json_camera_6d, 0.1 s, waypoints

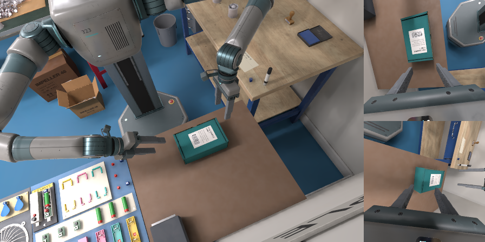R -102 102 911, 74 6 67, 57 -59 -58, 70. L 172 -51 935, 5 63 77, -33 -72 61, 80. Base. Camera 999, -12 -46 -88
{"right": {"position": [-0.102, 0.102, 0.911], "rotation": [-0.355, -0.808, 0.470, 0.571, -0.585, -0.575], "gripper": 0.070}, "left": {"position": [0.172, -0.051, 0.935], "rotation": [-0.941, 0.292, -0.173, -0.335, -0.717, 0.611], "gripper": 0.080}, "base": [0.000, 0.000, 0.000]}

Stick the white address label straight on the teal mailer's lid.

{"right": {"position": [-0.102, 0.103, 0.912], "rotation": [-0.354, -0.806, 0.474, 0.565, -0.588, -0.579], "gripper": 0.071}, "left": {"position": [0.181, -0.058, 0.935], "rotation": [-0.941, 0.292, -0.174, -0.335, -0.715, 0.613], "gripper": 0.080}, "base": [0.000, 0.000, 0.000]}
